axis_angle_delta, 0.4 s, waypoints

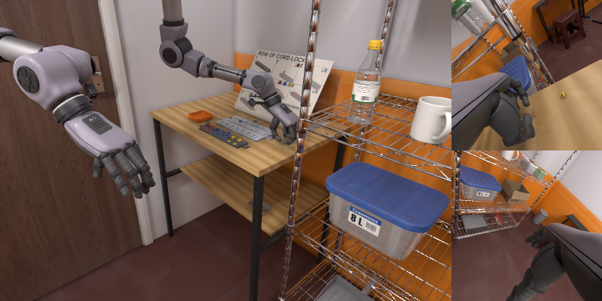R 167 -270 969, 0 0 -100, 100 0 0, 96, tips 15 -12 123, 26 105 124, 5 106 125, -16 106 122, -40 102 103. L 389 294 824, 0 0 -100, -94 34 0, 4, tips 15 -32 108, 22 -60 110, 5 -43 74, -11 -40 66, -27 -38 59. Base. Camera 524 -649 1273, -31 83 -45, 94 34 -1

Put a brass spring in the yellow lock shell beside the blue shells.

right position: 0.0 0.0 0.0; thumb: 0.0 0.0 0.0; index: 0.0 0.0 0.0; ring: 0.0 0.0 0.0
left position: 0.0 0.0 -1.9; rotation: -0.39 0.62 -0.68 0.4; thumb: 0.0 0.0 0.0; index: 0.0 0.0 0.0; middle: 0.0 0.0 0.0; ring: 0.0 0.0 0.0; little: 0.0 0.0 0.0
base: 0.0 0.0 0.0
